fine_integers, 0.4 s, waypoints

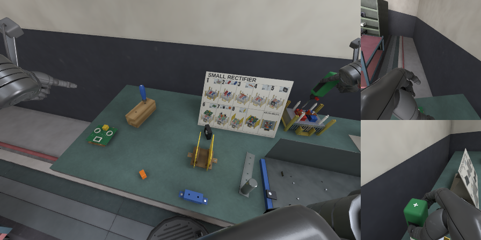R 410 -815 284, 66 -21 -72, -30 -95 -1, 36, tips 23 19 124, 23 71 125, 6 69 125, -10 43 56, -22 42 51. L 541 251 382, 69 -33 -65, -42 -91 1, 54, tips 15 1 125, 15 -92 126, 6 -43 72, -10 -40 64, -21 -39 58. Base. Head -16 47. Camera 59 -17 632, 66 -19 -73, -27 -96 0
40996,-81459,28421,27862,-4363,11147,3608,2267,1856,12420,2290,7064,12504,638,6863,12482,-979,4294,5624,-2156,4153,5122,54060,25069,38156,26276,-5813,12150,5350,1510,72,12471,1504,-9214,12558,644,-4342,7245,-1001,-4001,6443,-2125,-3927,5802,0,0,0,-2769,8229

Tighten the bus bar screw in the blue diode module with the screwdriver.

40986,-81498,28763,27891,-4329,11175,2114,1975,4205,11924,2238,6034,12245,542,5963,12132,-990,4319,5613,-2118,4152,5119,54047,25042,38087,26299,-5828,12150,5415,1515,23,12471,1452,-9285,12559,593,-4337,7284,-972,-4019,6558,-2137,-3928,5830,-45,-20,4,-2755,8223
